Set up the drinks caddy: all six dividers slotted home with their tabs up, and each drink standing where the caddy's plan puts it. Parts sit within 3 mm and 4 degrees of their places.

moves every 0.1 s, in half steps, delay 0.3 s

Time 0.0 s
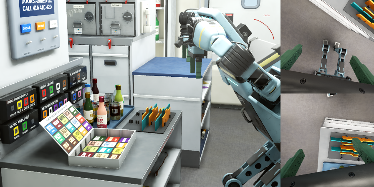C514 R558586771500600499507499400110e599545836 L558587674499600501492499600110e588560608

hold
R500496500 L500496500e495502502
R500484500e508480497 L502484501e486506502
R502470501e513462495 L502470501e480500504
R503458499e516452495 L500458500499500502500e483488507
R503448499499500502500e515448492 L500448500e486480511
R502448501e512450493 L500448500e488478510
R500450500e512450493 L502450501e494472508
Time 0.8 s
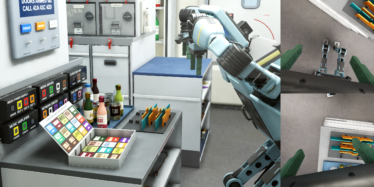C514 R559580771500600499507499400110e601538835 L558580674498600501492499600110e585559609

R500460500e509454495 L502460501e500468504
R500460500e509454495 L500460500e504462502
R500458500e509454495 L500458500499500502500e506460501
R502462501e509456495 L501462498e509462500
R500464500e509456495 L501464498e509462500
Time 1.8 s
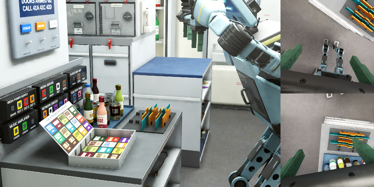C514 R559555771499600499507499400110e607511832 L559556674498600500492500600110e586539612

L496504498
hold
hold
R503496499
hold
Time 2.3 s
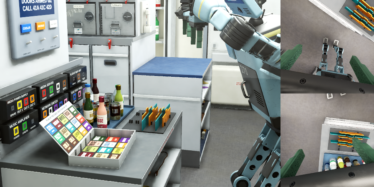C514 R558553771500600500507500400110e607505831 L558554674499600501492499600110e587536611

R500498500
R498498504500502500500
R497496510501506503500
R498494517501510503500
R498492521500514504500
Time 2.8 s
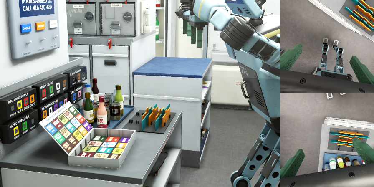C514 R558553771500600499507500400110e607505831 L558554674499600501492499600110e587535611

R496490527502520505500
R496490531502522505500e527494509
R495488538501526507500e532496511
R497486543500528509500e532500516
R496486549500532509500e535502520
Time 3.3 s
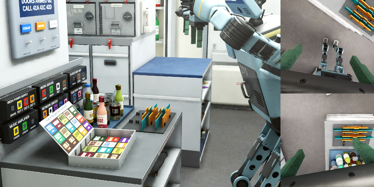C514 R557551778496600501491500400110e612505834 L558554674499600501492499600110e587535611

R498484555500536509500e538504519
R499486560499540511500e541506520
R502484563496542512500e545510522
R506484565496544512500e547512523
R507488571495546511500e544516524
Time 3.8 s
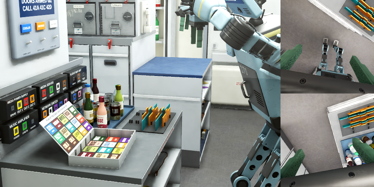C514 R556547792488599503459498409110e622506839 L558554674499600501492499600110e587535611

R508490573493548510500e548518526
R512494575493550510500e548522526
R515498574490550511500e548528526
R516502575488552510500e547532528
R519506574488552510500e543534526
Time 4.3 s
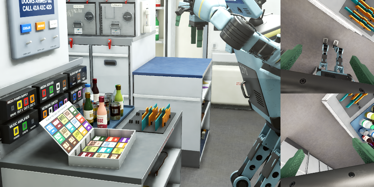C514 R558544812479598504424487436110e635511846 L558554674499600501492499600110e587535611

R520512572487554509500
R518518567483552507500
R517522564481552506500
R516526562481552506500
R515532554482550505500e524552523
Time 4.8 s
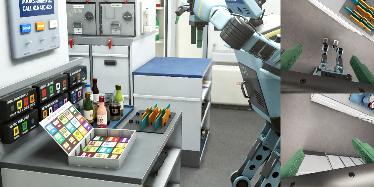C514 R563547832472596503405473483110e646522854 L558554674499600501492499600110e587535611

R512536548480548504500e515556523
R506540543481546502500e512554521
R502540537481544502500e506552519
R499542529479544501500e502554519
R496544522480542499500e496554518
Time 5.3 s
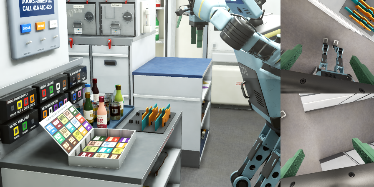C514 R567555846469595498409471529110e652534860 L558554674499600501492499600110e587535611

R492542516481540497500e490550515
R488542510481538497500e485548513
R484540505484536496500e481546511
R480536499486534497500e478540509
R478532496487532498500e476538508
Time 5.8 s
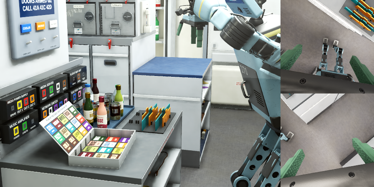C514 R565568853468594492432482571110e651551865 L558554674499600501492499600110e587535611

R477528493488530496500e472530506
R476526490489528495500e471526505
R474522489490528497500e467524504
R472518488494526499500e470520503
R473514487495524497500e468514502
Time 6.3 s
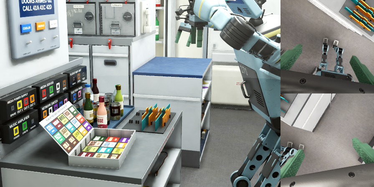C514 R559577852468594490456494590110e644561867 L558554674499600501492499600110e587535611

R474510485495524497500e472510502
R476508486496522498500e472508502
R478504487498520499500e473504500
R479502488498520499500e475500501
R481500488500520500500e480498499
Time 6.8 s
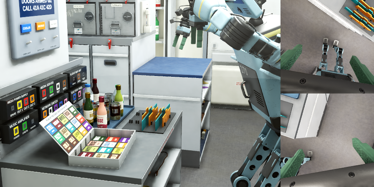C514 R552581848468594492476500597110e637564867 L558554674499600501492499600110e587535611

R482498491500518500500e480498499
R484498492500516500500e482498500
R486498493501514503500e485498499
R487496494501512503500
R489496495500512500500
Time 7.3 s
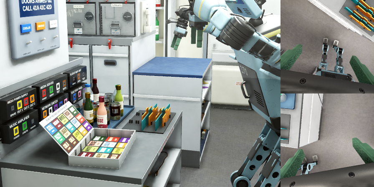C514 R546581845467595498496501600110e630564867 L558554674499600501492499600110e587536611

R491496496500510500500
R491498496502508501500
R495498497502506501500
R496498498500504500500
R496498498500504500500
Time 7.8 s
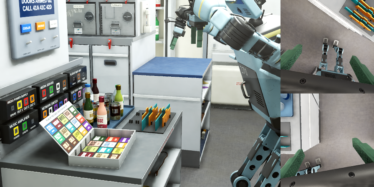C514 R543580843466594502507500600110e626564866 L558554674499600501492499600110e587535611

hold
hold
hold
hold
B501502500
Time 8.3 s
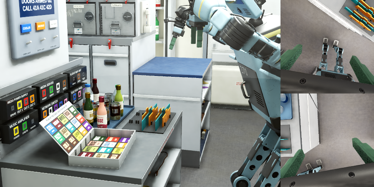C514 R543580843466594503509500600110e625563866 L558554674499600501492499600110e587535611

B502505500
B504507500
B505509500
B506511500
B507513500
B508516501
B510518501
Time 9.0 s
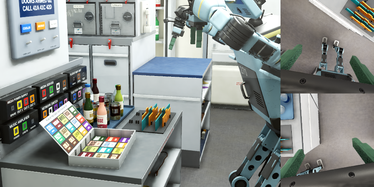C514 R541580840466594503509500600110e624563863 L557554671499600501492499600110e585535608

B511520500
B512522500
B512524500
B513525501
B514527501
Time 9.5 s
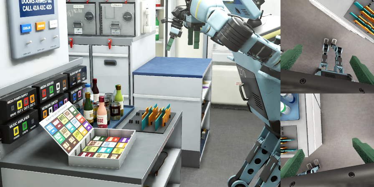C514 R537580829466594503509500600110e618563851 L552554660499600501492499600110e580535596

B515529500
B516530500
B517532501
B518533501
B518534500
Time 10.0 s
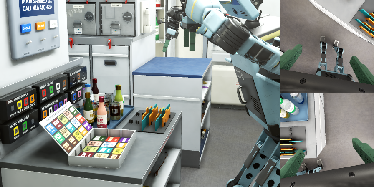C514 R530580814466594503509500600110e611563835 L546554644499600501492499600110e574535580

B519535500
L500500500 B519536501
B520537501
B520538501
B521539501
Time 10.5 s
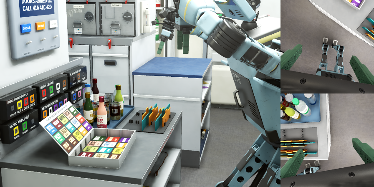C514 R521580794466594503509500600110e602563815 L537554624499600501491499600110e565535560

B521539501
B521539500
B521539500
B520539501
B521540501
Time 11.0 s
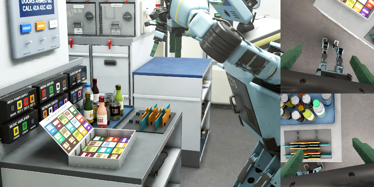C514 R512580773466594503509500600110e594563797 L529554604499600501491499600110e558535542

B521539501
B520539501
B520538500
B520538500
B520537501
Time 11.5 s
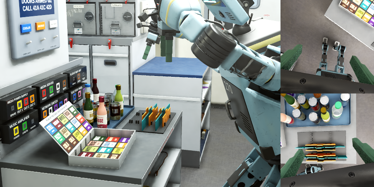C514 R501580747466594503508500600110e582563770 L518554578499600501491499600110e547535514

B519536501
B519535501
B518534500
B517533500
B517532501
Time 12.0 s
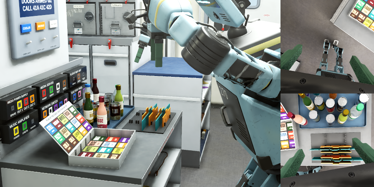C514 R491580726466594503508500600110e573563748 L509554557499600501490499600110e538535493

B516530501
B515528500
B514526500
B513525501
B513524501
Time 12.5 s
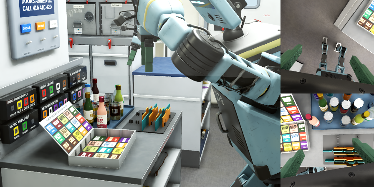C514 R484580707466594503508500600110e565563730 L502554538499600501490499600110e531535475

B512522500
B510519500
B509517500
B508515500
B507513500
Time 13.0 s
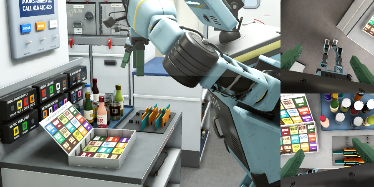C514 R478580693466594503508500600110e559563717 L496554524499600501490499600110e525535461

B506511501
B505509501
B503506500
B502504500
hold
